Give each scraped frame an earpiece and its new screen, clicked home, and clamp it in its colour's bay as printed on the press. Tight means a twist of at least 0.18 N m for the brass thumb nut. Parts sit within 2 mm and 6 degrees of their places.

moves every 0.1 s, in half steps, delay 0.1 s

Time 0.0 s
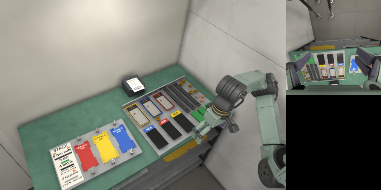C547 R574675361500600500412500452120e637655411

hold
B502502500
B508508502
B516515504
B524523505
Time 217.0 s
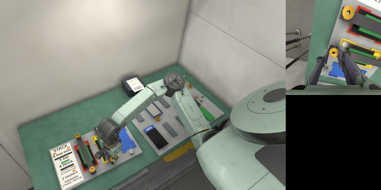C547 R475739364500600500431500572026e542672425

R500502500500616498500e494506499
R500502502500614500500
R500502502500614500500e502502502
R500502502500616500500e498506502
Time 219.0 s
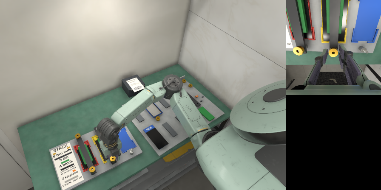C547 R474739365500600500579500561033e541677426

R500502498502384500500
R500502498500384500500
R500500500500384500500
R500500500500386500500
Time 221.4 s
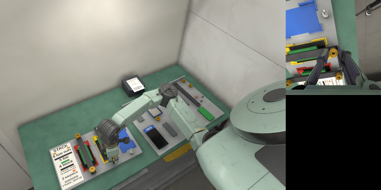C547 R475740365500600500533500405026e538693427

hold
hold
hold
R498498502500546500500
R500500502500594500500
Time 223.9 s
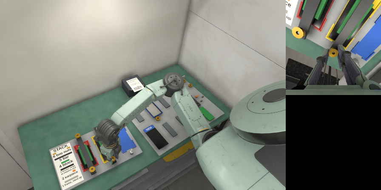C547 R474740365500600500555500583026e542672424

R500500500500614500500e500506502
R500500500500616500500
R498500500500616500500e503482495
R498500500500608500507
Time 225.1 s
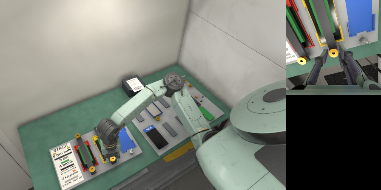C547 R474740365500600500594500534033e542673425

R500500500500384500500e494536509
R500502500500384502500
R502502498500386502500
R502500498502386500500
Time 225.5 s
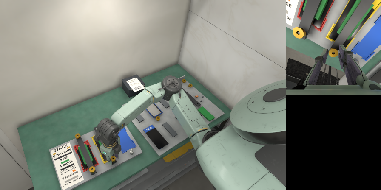C547 R474740365500600500537500593033e541680426

R500498500502386500500
R500500500500386500500
R500502500500386500500e495530503
R500500500500386500500
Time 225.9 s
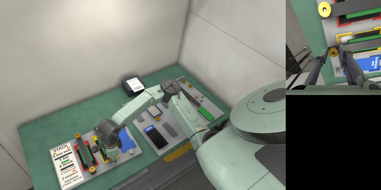C547 R475740365500600500457500590033e540685427

R502500500500386500500
R500500502500386500500
R500500502502386500500
R500500500502384500500
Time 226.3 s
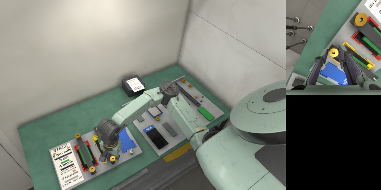C547 R475740365500600500404500529033e539690427

R500500500500386500500
R500500500500386500500e500502500
R500500502500384500500e504488501
R500500500500384500500
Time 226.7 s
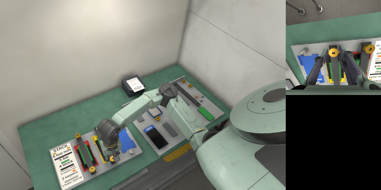C547 R475740365500600500414500448033e539692427

R500500500500386500500
R500502500500384500500
R500500502500386500500
R498500500500392500491
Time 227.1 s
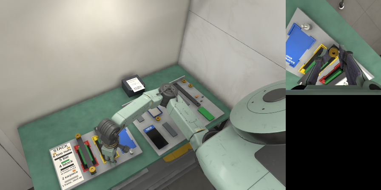C547 R475740365500600500481500402033e539693427

R498500500502430500500
R500500500502472500500
hold
hold
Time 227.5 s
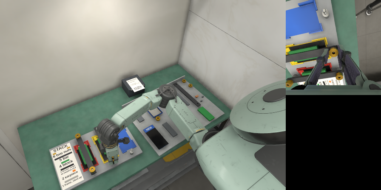C547 R474740365500600500533500405026e538695427

hold
hold
R500500500500546500500e508468502
R502500500500594500500e512448501
R502500500500616500500
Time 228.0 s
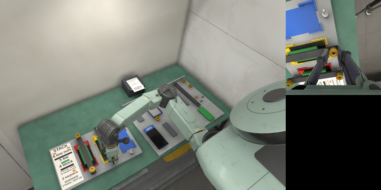C547 R474740365500600500523500403026e538693427

R502500500500616500500
R502500500500616500500
R500500500500618500500
R500500500498616500500
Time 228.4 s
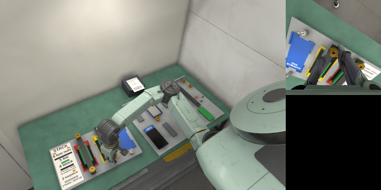C547 R475740365500600500443500418026e540685427

R500500500500614500500
R500500500500616500500
R500500500500616500500e502488498
R500500500500616500500
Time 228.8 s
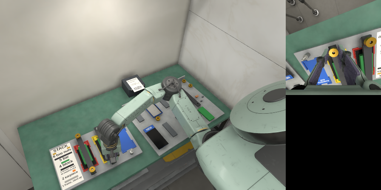C547 R475740365500600500401500487026e541680426

R500500500500614500500
R500500500500614500500
R500500500500616500500
R498500500500616500500
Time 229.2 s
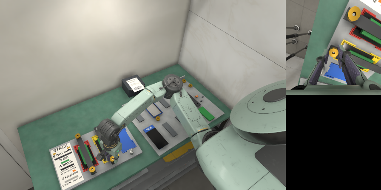C547 R475740364500600500423500564026e542676425

R498500500500616500500e501480494
R498500500500616500500e500494498
R498500502500618500500e497512503
R498500502500616500500e500506502
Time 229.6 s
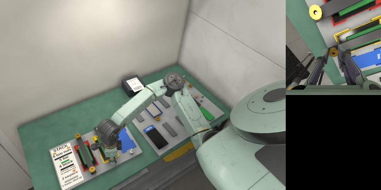C547 R475740364500600500496500600026e542671424

R498500502500616500500
R500500502500614500500e500500500
R500500502500614500500e500506502
R500500502500614500500e500496498
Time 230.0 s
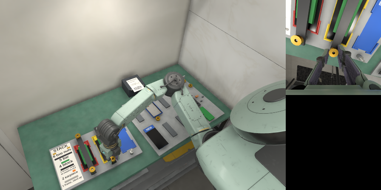C547 R474740364500600500572500569026e542671424

R500500502500614500500e500502500
R500500502500616500500
R500500502500610500507e503482495
R500500502500570500500
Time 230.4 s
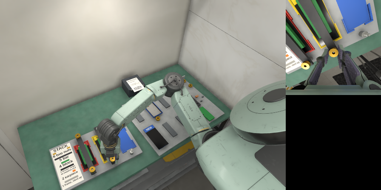C547 R474740364500600500600500493026e542671424

R500500500500522500500
R500500500500460500500
R500500498500412500500
R500500500500388500500
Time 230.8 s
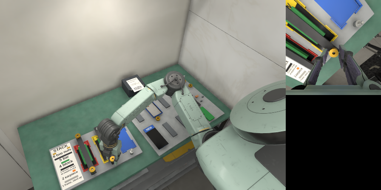C547 R474740365500600500597500475033e543670424

R500500500502384500500
R500500500502386500500e492538508
R500500498500384500500
R500500498500386500500
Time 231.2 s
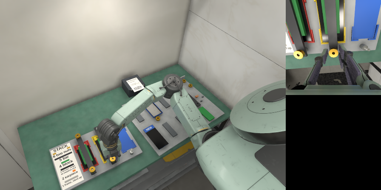C547 R474740365500600500584500554033e541677426

R500500498500384500500
R500500500500384500500
R500500502500386500500
R502502500500384500500
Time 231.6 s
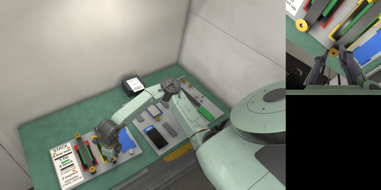C547 R474740365500600500518500598033e540683427

R502500498502384500500
R500500498500386502500e497528503
R500500500500384500500
R500502502500388500500
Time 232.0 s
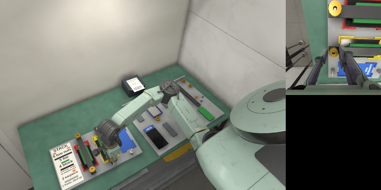C547 R475740364500600500438500579033e539688427

R500500502502384500500
R500500500500386500500
R502500500500386500500
R500500502500384500500
